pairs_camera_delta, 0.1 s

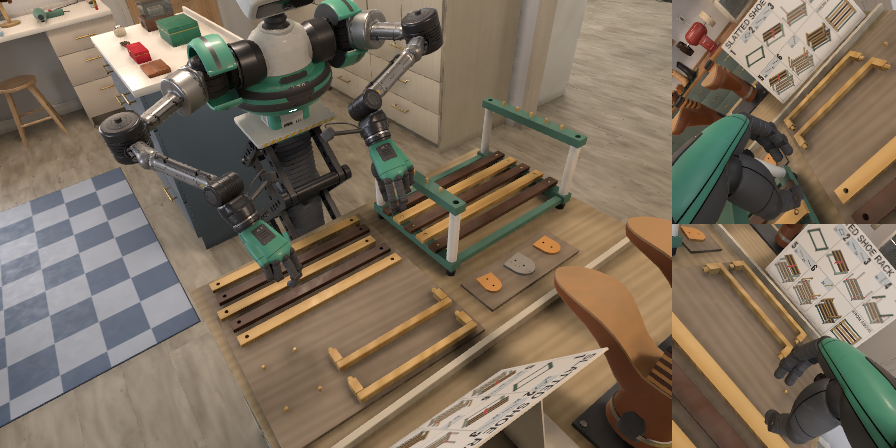R -111 108 969, 12 75 65, 75 36 -56, 36, tips 15 21 124, 24 73 126, 7 72 125, -10 40 66, -22 39 59. L 125 -50 1025, 20 77 60, -34 -52 78, 36, tips 15 -21 124, 23 -72 126, 6 -72 125, -10 -40 66, -21 -38 59. Base. Camera 839, -11 -76 -65

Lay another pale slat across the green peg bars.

R: position x=-23 y=+35 z=+5 rotation rx=+0.5 ry=+5.0 rz=+4.1 grip=-1 thumb thumb_x=+0 thumb_y=+0 thumb_z=+0 index index_x=+0 index_y=+0 index_z=+0 middle middle_x=+0 middle_y=+0 middle_z=+0 ring ring_x=+0 ring_y=+0 ring_z=+0 little little_x=+0 little_y=+0 little_z=+0 | L: position x=-16 y=+47 z=+21 rotation rx=+0.3 ry=-3.9 rz=-0.9 grip=+1 thumb thumb_x=-1 thumb_y=+0 thumb_z=+0 index index_x=+0 index_y=+0 index_z=+0 middle middle_x=+0 middle_y=+0 middle_z=+0 ring ring_x=+0 ring_y=+0 ring_z=+0 little little_x=+0 little_y=+0 little_z=+0 | base forward=+0 left=+0 turn_left=+0.0
